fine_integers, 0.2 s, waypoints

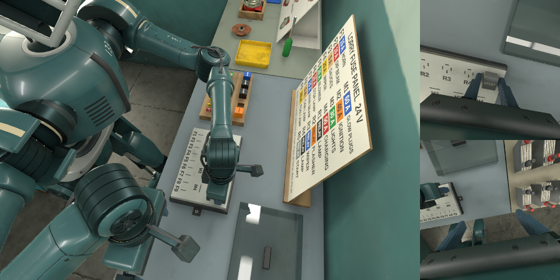R 342 -318 250, 0 0 -100, 0 -100 0, 110. L 429 -117 53, 0 0 -100, -2 -100 0, 37. Base. Camera 473 -401 726, -13 55 -82, 98 21 -2
34249,-31776,25046,-31412,-14,-67,11000,42929,-11699,5267,31394,-328,-67,3661,0,0,0

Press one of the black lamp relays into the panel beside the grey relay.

34226,-31736,25049,-31414,-18,-75,11000,42907,-11689,5436,31406,-324,-15,4190,-21,20,1
